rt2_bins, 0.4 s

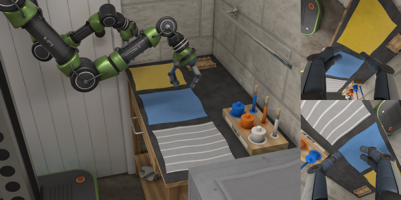R 640 -221 978, -1 0 -100, -83 55 1, 44, tips 0 -31 146, 12 30 147, -12 30 147. L 516 135 972, 22 -1 -98, 88 42 20, 43, tips 0 31 145, 12 -30 147, -12 -30 147. Base. Camera 279 -1359 1649, 16 83 -53, 97 -22 -5

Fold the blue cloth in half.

0 119 146 87 130 129 159 165 128 128 128 128 128 128 128 128 128 164 80 100 134 142 102 167 128 128 128 128 128 128 128 128 128 128 128 128
